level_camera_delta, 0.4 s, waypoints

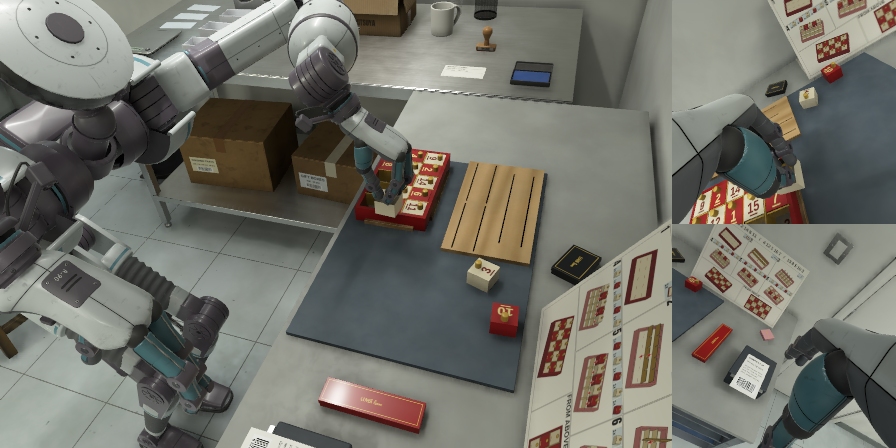R -258 482 345, -1 100 0, 93 1 -36, 119, tips 21 -14 152, 30 130 154, 6 130 155. L 34 646 843, 0 100 -3, -96 1 29, 0, tips 21 -47 153, 33 -67 155, 9 -66 154. Base. Camera 765, -6 65 76, 100 9 0

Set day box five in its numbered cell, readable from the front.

R500500500t500500500 L506500549501436500500t501493498i499504499m500503499 B500500500
